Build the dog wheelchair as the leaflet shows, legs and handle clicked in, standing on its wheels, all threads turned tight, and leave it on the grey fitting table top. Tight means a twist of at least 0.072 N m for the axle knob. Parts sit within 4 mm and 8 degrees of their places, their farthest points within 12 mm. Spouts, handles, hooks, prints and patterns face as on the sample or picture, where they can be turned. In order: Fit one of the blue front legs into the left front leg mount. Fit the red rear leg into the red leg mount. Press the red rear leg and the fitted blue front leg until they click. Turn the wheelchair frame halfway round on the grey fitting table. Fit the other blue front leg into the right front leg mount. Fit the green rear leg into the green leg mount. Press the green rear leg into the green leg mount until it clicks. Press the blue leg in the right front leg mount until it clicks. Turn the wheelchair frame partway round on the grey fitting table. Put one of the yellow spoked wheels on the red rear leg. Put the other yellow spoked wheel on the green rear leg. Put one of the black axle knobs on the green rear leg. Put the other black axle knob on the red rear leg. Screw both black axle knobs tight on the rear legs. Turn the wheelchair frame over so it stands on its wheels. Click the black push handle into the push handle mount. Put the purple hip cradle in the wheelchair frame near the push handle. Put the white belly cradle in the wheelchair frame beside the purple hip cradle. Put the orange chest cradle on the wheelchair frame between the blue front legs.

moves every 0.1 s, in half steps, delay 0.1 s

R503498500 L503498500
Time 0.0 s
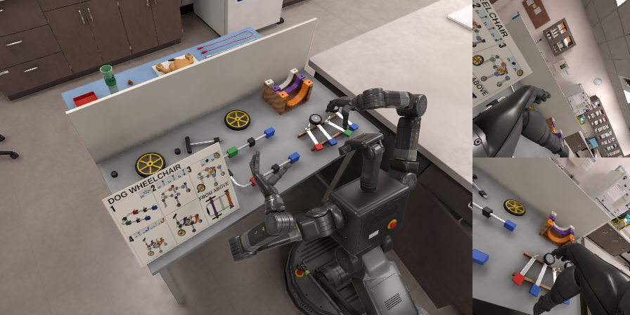C553 R615733483500600500454500589096t515488623i521606624m504606625r487607622l472604602e693718489 L535710409543483589589494455096t515512623i521394624m504394625r487393622l472396602e513791359

R504494498 L504494498
R504488496e496494502 L504488496e501492499
R505478494501500501500e496488502 L505478494501500501500e504484498
R505470494e497478500 L507470493e506478500
R504466496e498470496 L507464495e507472498
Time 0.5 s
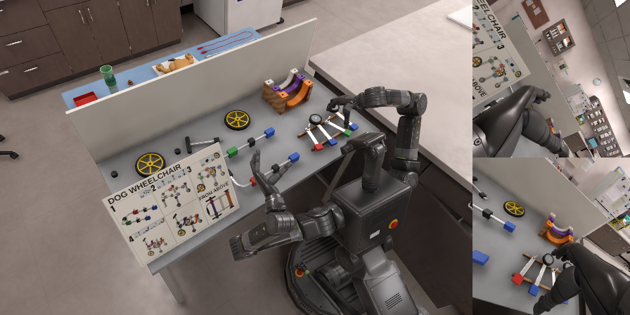C553 R615730482500600501454499589096t515488623i521606624m504606625r487607622l472604602e692716489 L536707408543482588589494455096t515512623i521394624m504394625r487393622l472396602e513789359

R503458497e500462492 L504458498e508466497
R504452498501500501500e500460492 L503454497e508462494
R504444498e499456489 L503446497501500501500e511454488
R504446498e499454486 L504444498e511454488
R503456500e502456489 L503452500e510460495
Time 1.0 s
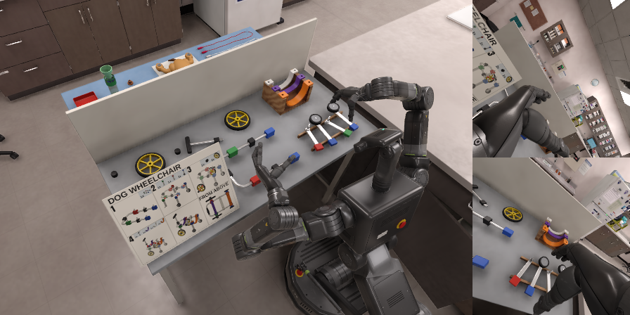C553 R615717481499600501454498589096t515488623i521606624m504606625r487607622l472604602e693706486 L536694407543482588589495455096t515512623i521394624m504394625r487393622l472396602e515778357

R501458501e502456489 L503456500e508462497
R503456500e502458489 L503456500e510460495
R503456500e502458489 L503456500e508460494
R503458500e502460489 L503458500e510464495
R503458500e502458489 L503456500e508462494
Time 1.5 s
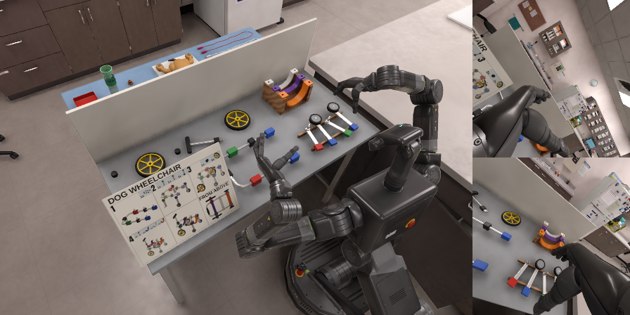C553 R615706481499600501454499589096t515488623i521606624m504606625r487607622l472604602e694694483 L536683407543482588589495455096t515512623i521394624m504394625r487393622l472396602e518767355

R503458500e502458489 L503458500e510462495
R503456500e502456489 L503456500e508460494
R503458500e502458489 L503458500e508462497
R501462501e501460490 L501460501e508464497
R503462503e502460491 L501458501e508462497
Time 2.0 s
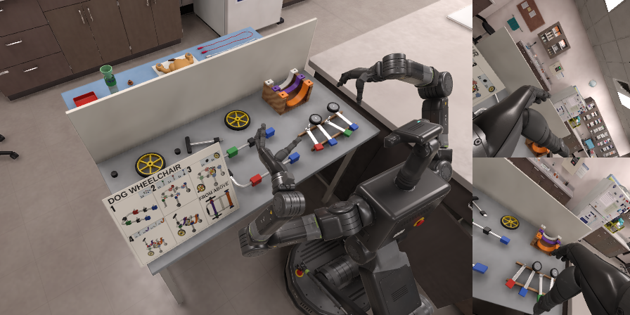C553 R615695481499600501454499589096t515488623i521606624m504606625r487607622l472604602e695683480 L536672407544482588589495455096t515512623i521394624m504394625r487393622l472396602e520757353

R503458503500500500500e501458490 L501456501e507460495
R503458503e500460492 L503458503499500499500e505460494
R503460500e500462492 L503460503e505462494
R501460501e500462492 L501460501e507462495
R501462501e498462493 L501460501e507466495
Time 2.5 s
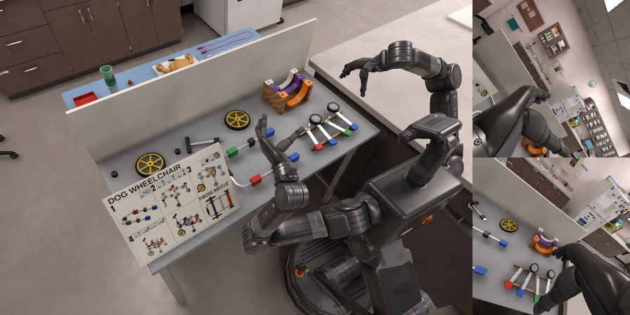C553 R615684481499600501454499589096t515488623i521606624m504606625r487607622l472604602e695673478 L536661407543482588589494455096t515512623i521394624m504394625r487393622l472396602e522746352

R501462501e498460493 L503458503e507462495
R501458501500500500500e500458492 L503456503e506460497
R501456501e498458493 L501456501e504460496
R501458501e497460494 L501458501e505460494
R501460501e498460496 L502460504e504462496
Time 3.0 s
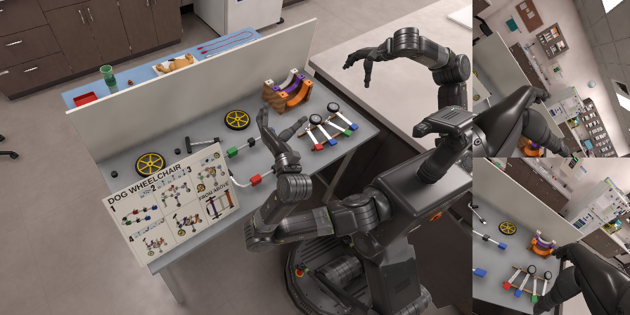C553 R615672482500600501454499589096t515488623i521606624m504606625r487607622l472604602e695660476 L536649408543482588589494455096t515512623i521394624m504394625r487393622l472396602e524734350

R503462503e500462497 L502462504e504464498
R502462504499500499500e500462497 L503460503e503460497
R503460503e498462496 L503458503e504460496
R501460501e499462499 L501458501e503460494
R501460501e499462499 L501458501e503460497
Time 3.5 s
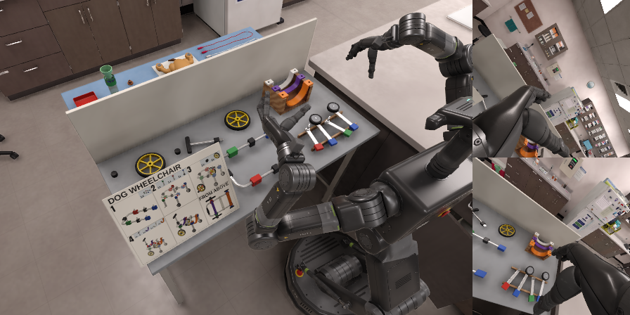C553 R615663482500600500454500589096t515488623i521606624m504606625r487607622l472604602e695652475 L536640408543482588589494455096t515512623i521394624m504394625r487393622l472396602e524726350

R503462503e500462500 L501460501e503460497
R503464503e501464501 L503462503e504464498
R503470503e502466504 L503470503e504472504
R501478501e500476503 L504478501499500499500e503480503
R503488500e497488503 L503486500e501486499
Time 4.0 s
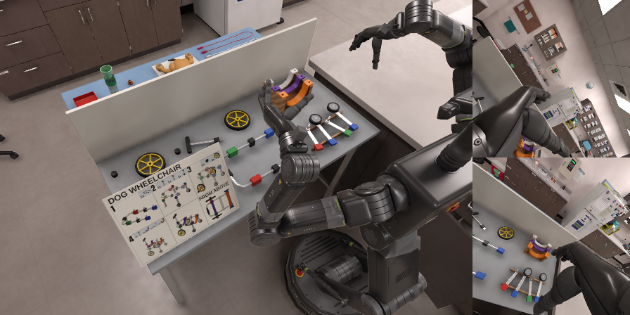C553 R615654483500600501454500589096t515488623i521606624m504606625r487607622l472604602e696642475 L536631408543482588589494455096t515512623i521394624m504394625r487393622l472396602e525716349

R503494500
hold
L503496500
hold
hold
hold
